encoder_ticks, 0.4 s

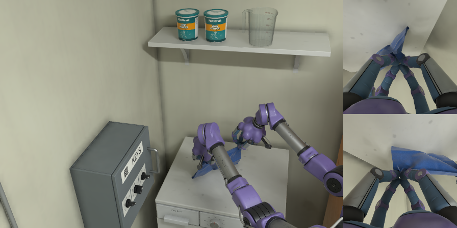R joints 53 -13 60 145 99 103, 862 -94 1027, 51 12 -85, 48 78 40, 6, tips 0 -13 177, 11 1 176, 0 12 175, -11 0 175. L joints 53 -8 60 37 -100 -57, 862 110 1028, 49 -23 -84, 12 97 -20, 5, tips 0 14 177, 12 -1 175, 0 -11 175, -10 1 175. Camera -308 838 2087, 77 -37 -51, -46 -88 -6
2654,1904,2729,3699,3172,3221,6,0,-13,177,11,1,176,0,12,175,-11,0,175,2653,1954,2736,2464,915,1400,5,0,14,177,12,-1,175,0,-11,175,-10,1,175

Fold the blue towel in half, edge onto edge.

2706,1906,2673,3744,3004,3298,0,0,-1,170,-6,0,165,0,-5,165,5,1,166,2708,1960,2676,2401,1080,1331,0,0,0,168,-6,0,163,0,7,163,7,0,163
